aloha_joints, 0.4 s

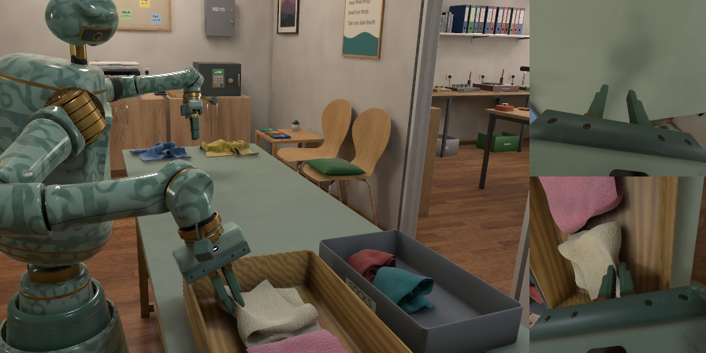R joints 131 122 -116 116 95 -89 110, 333 -596 52, 35 -14 -93, -94 -9 -34, 8. L joints 84 78 -65 96 143 -112 55, 466 417 130, 0 -34 -94, 0 -94 34, 34. Torso joints 246. Base. Camera 148 -1268 469, 32 91 -28, 95 -32 2
[1.471, 1.361, -1.140, 1.668, 2.492, -1.959, 0.952, 0.31, 2.288, 2.127, -2.027, 2.017, 1.662, -1.555, 1.916, 0.07, 0.246, 0.000, 0.000, 0.000]

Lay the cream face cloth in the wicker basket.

[1.471, 1.361, -1.140, 1.667, 2.492, -1.959, 0.953, 0.31, 2.268, 2.109, -2.039, 2.007, 1.661, -1.564, 1.932, 0.05, 0.246, 0.000, 0.000, 0.000]
